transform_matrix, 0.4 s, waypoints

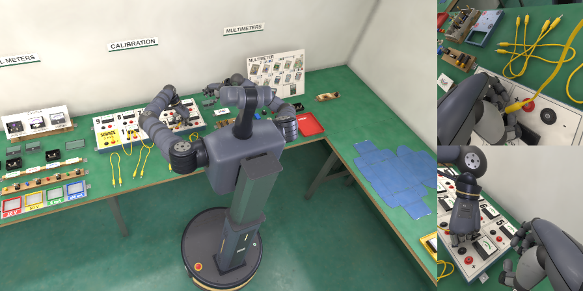R 572 -87 181, -8 33 -94, 90 43 7, 13, tips 17 27 107, 18 67 108, 6 44 75, -10 40 66, -21 39 59. L 566 89 44, 4 20 -98, 58 79 19, 11, tips 18 -28 106, 18 -66 107, 6 -43 74, -10 -40 66, -21 -39 60. Base. Camera -568 426 1343, 55 -30 -78, -38 -92 8
right matrix: -0.425 0.902 -0.080 0.572 0.844 0.426 0.326 -0.087 0.328 0.071 -0.942 0.181; gripper: 0.013; thumb: 0.017 0.027 0.107; index: 0.018 0.067 0.108; middle: 0.006 0.044 0.075; ring: -0.010 0.040 0.066; little: -0.021 0.039 0.059
left matrix: -0.811 0.584 0.041 0.566 0.579 0.789 0.204 0.089 0.087 0.189 -0.978 0.044; gripper: 0.011; thumb: 0.018 -0.028 0.106; index: 0.018 -0.066 0.107; middle: 0.006 -0.043 0.074; ring: -0.010 -0.040 0.066; little: -0.021 -0.039 0.060
base: 0.000 0.000 0.000

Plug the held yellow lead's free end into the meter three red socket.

right matrix: -0.425 0.902 -0.080 0.572 0.844 0.426 0.326 -0.088 0.328 0.071 -0.942 0.181; thumb: 0.017 0.027 0.106; index: 0.017 0.067 0.107; middle: 0.006 0.044 0.074; ring: -0.010 0.041 0.066
left matrix: -0.811 0.584 0.041 0.566 0.579 0.790 0.204 0.089 0.087 0.189 -0.978 0.042; gripper: 0.005; thumb: 0.018 -0.032 0.107; index: 0.018 -0.062 0.108
